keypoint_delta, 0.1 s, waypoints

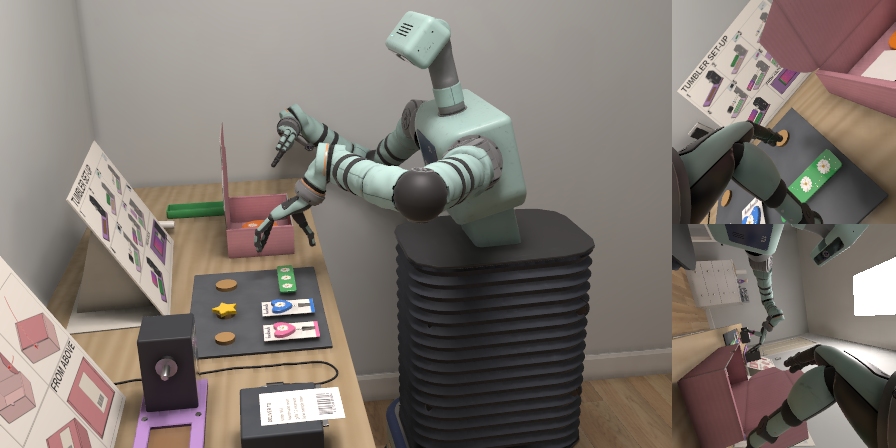R -166 543 1929, -42 60 -68, 29 -62 -73, 81, tips 13 -10 103, 18 89 104, 3 90 105. L -120 606 1473, 0 100 1, 99 0 11, 81, tips 13 15 100, 17 -92 103, 3 -95 103. Base. Camera 690, -1 36 93, 100 3 0

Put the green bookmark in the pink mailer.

R499499500502502501501503500t500500500i500500500m500500500 L500509481500499501500499498i500496498m500501500 B500499500
